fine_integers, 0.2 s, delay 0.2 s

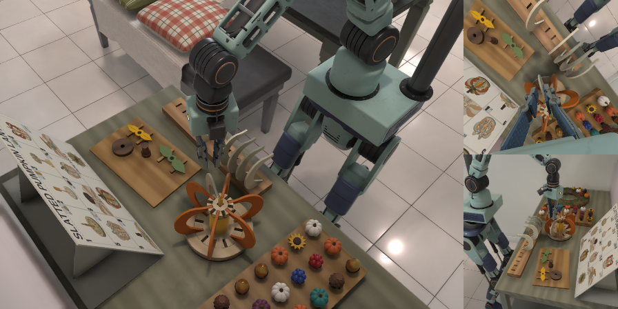R 504 -53 186, 1 0 -100, -88 47 -1, 16. Base. Camera 888 368 939, -45 -42 -79, -73 68 6
50423,-5280,18589,-16102,26934,-86,1599,0,0,0

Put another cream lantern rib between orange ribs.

47686,-8748,20376,-12297,28890,-52,1600,-4,1,-1
